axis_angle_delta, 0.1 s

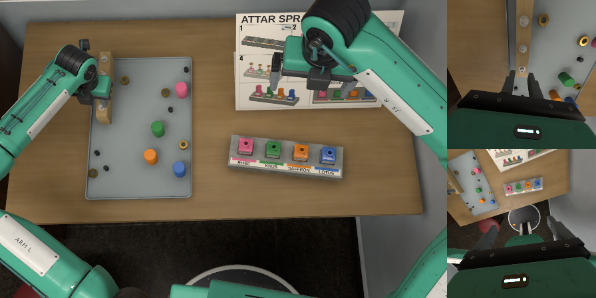R 490 -45 561, 0 1 -100, 0 -100 -1, 110. L 608 453 110, -1 0 -100, -1 -100 0, 28. Base. Camera 101 60 1344, 32 3 -95, 11 -99 0

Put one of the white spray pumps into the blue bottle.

right position: 0.0 0.0 0.0
left position: 0.1 0.0 -0.7
base: 0.0 0.0 0.0
